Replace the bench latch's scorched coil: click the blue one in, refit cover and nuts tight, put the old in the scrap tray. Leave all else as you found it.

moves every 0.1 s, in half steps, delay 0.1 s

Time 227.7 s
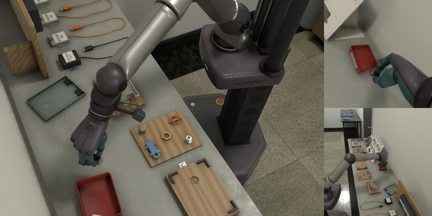C553 R469729374500600501450501413013t515532624i523560625m507559625r490543555l478542550e527655471

R518510415498476499500
R512514447498482499500
R508514475
R504510491
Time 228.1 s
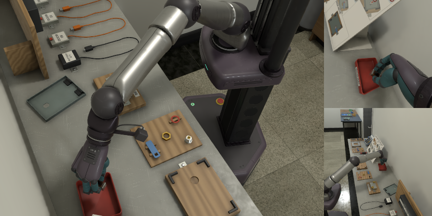C553 R472730358500600501465501406013t515532624i523560625m507559625r490543555l478542550e523669461

R503504499499498502500
hold
R501498503
hold
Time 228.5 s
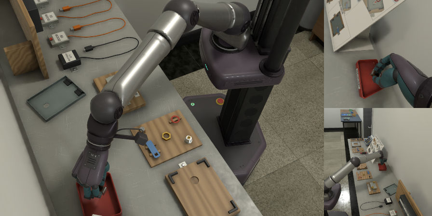C553 R472732356500600500467500406013t515532624i523560625m507559625r490543555l478542550e523670460

Ri499492497m499489495
hold
hold
hold
R502496505
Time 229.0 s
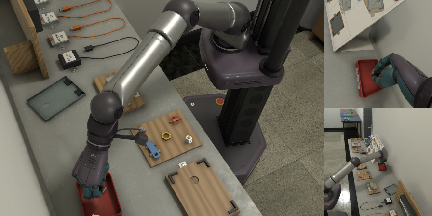C553 R472732356500600500467500406013t516532624i524560625m507559625r490543555l478542550e523670460

hold
hold
hold
R497518497
R494536493
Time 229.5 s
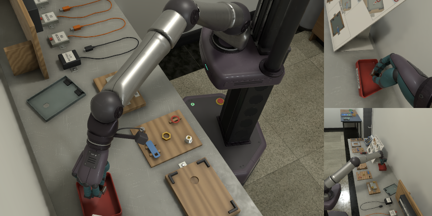C553 R472732357500600500467500406013t516532624i524560625m507559625r490543555l478542550e523670460

R494554493
R497554497
R500550500
R501540503
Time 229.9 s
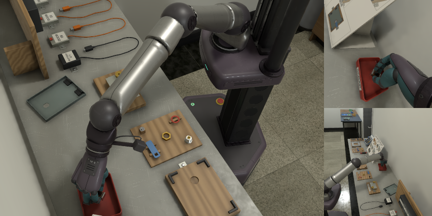C553 R471740355500600500467500406013t516532624i524560625m507559625r490543555l478542550e522674458

R501528503
R501514503t501515495i499494498m499491496
R501504503500498500500t500505499i500498500m500497499
Rt500499500i500501500m500501500
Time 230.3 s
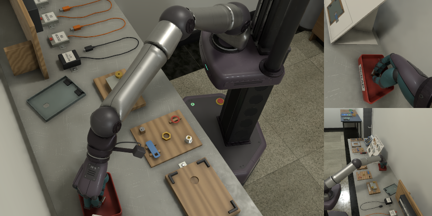C553 R471746355500600500467500406013t516532624i524560625m507559625r490543555l478542550e521676458

Rt500497500i500503500m500503500
Rt500495500i500505500m500505500
Ri500505500m500507500r500498504l500498504
Rt500498500m500505500l500499503
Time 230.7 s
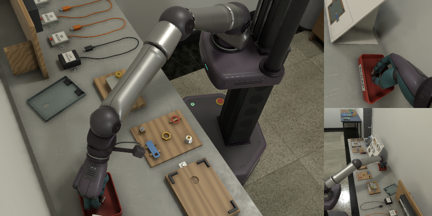C553 R471746355500600500468500405019t516528625i524563625m507562626r490543555l478542550e520676458

Rm500502500r500498507l501498506
Rt500501500r500500504l501499502
R501482503r500500502l500500502
R501454503r500500502l500500502
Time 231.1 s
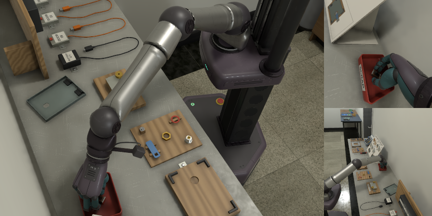C553 R471746355500600500468500405025t516526625i524566626m507567626r490541562l478540556e520676458

R503424503
R506404507r500500502
R516398519t499489500i500511500m499511500r500500502l501500502
R530400539t499487500i500513500m499513500
